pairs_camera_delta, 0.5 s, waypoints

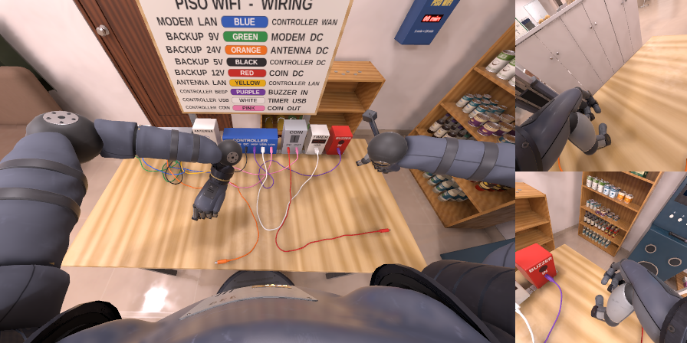R 375 -30 591, -7 28 96, 98 -17 12, 12, tips 17 28 106, 18 66 108, 7 43 74, -10 40 66, -22 39 60. L -171 126 570, -19 57 80, 40 -70 59, 11, tips 17 -28 107, 17 -66 108, 6 -44 74, -10 -41 66, -22 -39 59. Base. Head -6 54. Camera 620, 0 -58 -81

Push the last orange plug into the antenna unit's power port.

R: position x=+0 y=+0 z=+0 grip=+1 thumb thumb_x=-1 thumb_y=+0 thumb_z=+0 index index_x=+0 index_y=+1 index_z=-1 middle middle_x=+0 middle_y=+0 middle_z=+0 ring ring_x=+0 ring_y=+0 ring_z=+0 little little_x=+0 little_y=+0 little_z=+0 | L: position x=+80 y=+114 z=-59 rotation rx=+3.2 ry=-15.4 rz=-23.2 grip=+1 thumb thumb_x=+0 thumb_y=+0 thumb_z=+0 index index_x=+0 index_y=+0 index_z=+0 middle middle_x=+0 middle_y=+0 middle_z=+0 ring ring_x=+0 ring_y=+0 ring_z=+0 little little_x=+0 little_y=+0 little_z=+0 | base forward=+0 left=+0 turn_left=+0.0 | head pan=-0.2 tilt=+0.0
